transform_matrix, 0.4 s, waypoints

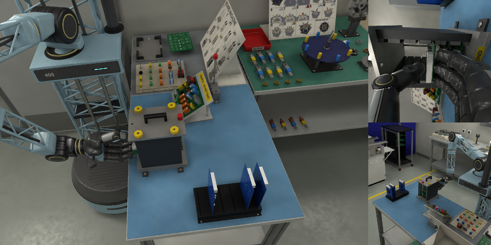R 442 235 105, 4 100 -5, -1 -5 -100, 18, tips 0 -22 176, 30 20 178, 0 20 178, -30 20 178. Base. Camera 1102 378 928, -66 7 -75, 14 99 -4
matrix: 0.999 -0.006 0.036 0.442 -0.037 -0.046 0.998 0.235 -0.004 -0.999 -0.046 0.105; gripper: 0.018; thumb: 0.000 -0.022 0.176; index: 0.030 0.020 0.178; middle: 0.000 0.020 0.178; ring: -0.030 0.020 0.178
base: 0.000 0.000 0.000

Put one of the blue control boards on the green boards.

matrix: 0.999 -0.006 0.037 0.442 -0.037 -0.046 0.998 0.219 -0.004 -0.999 -0.046 0.106; gripper: 0.022; thumb: 0.000 -0.024 0.175; index: 0.030 0.022 0.178; middle: 0.000 0.021 0.178; ring: -0.030 0.022 0.177
